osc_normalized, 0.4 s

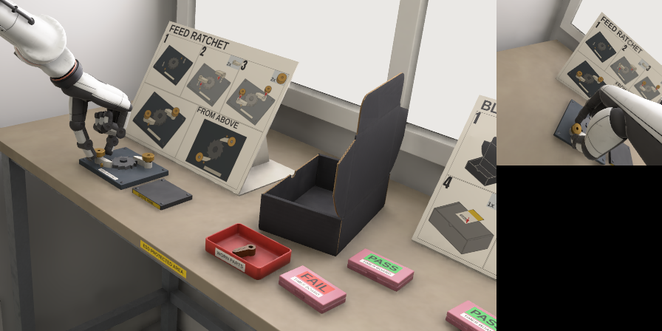R 699 12 44, 0 0 -100, 100 -6 0, 11, tips 17 46 175, 24 92 179, 9 64 89, -14 61 80, -31 60 72. Camera -78 -1116 625, 68 61 -41, 69 -72 7

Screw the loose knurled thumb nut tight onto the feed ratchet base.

[-0.049, -0.003, 0.295, -0.001, 0.003, 0.022, 0.39, 0.029, -0.152, 0.013, -0.014, 0.087, -0.001, 0.000, -0.007, 0.088, 0.003, -0.024, 0.056, 0.003, -0.018, 0.051]
